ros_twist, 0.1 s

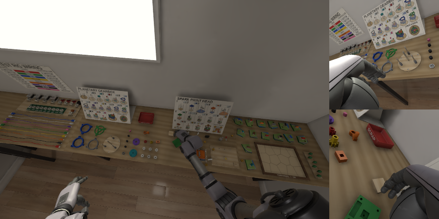R 419 -264 60, 0 0 -100, 100 9 0, 74, tips 15 2 124, 25 91 126, 5 91 125, -15 91 121, -37 88 109. L 369 320 271, 0 0 -100, -100 0 0, 96, tips 15 12 123, 26 -105 124, 5 -106 125, -16 -106 122, -40 -102 103. Base. Head -28 58. Camera 221 -32 961, 47 -25 -85, -47 -88 0

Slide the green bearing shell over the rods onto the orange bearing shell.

right_twist: {linear: {x: -0.007, y: 0.049, z: -0.179}, angular: {x: 0.00, y: 0.00, z: 0.00}}
right_gripper: {position: 0.075}
right_thumb: {thumb_x: 0.000, thumb_y: 0.000, thumb_z: 0.000}
right_index: {index_x: 0.000, index_y: 0.000, index_z: 0.000}
right_middle: {middle_x: 0.000, middle_y: 0.000, middle_z: 0.000}
right_ring: {ring_x: 0.000, ring_y: 0.000, ring_z: 0.000}
right_little: {little_x: 0.000, little_y: 0.000, little_z: 0.000}
left_twist: {linear: {x: 0.000, y: 0.000, z: 0.000}, angular: {x: 0.00, y: 0.00, z: 0.00}}
left_gripper: {position: 0.096}
left_thumb: {thumb_x: 0.000, thumb_y: 0.000, thumb_z: 0.000}
left_index: {index_x: 0.000, index_y: 0.000, index_z: 0.000}
left_middle: {middle_x: 0.000, middle_y: 0.000, middle_z: 0.000}
left_ring: {ring_x: 0.000, ring_y: 0.000, ring_z: 0.000}
left_little: {little_x: 0.000, little_y: 0.000, little_z: 0.000}
cmd_vel: {linear: {x: 0.000, y: 0.000}, angular: {z: 0.00}}
head: {pan: 0.00, tilt: 0.00}
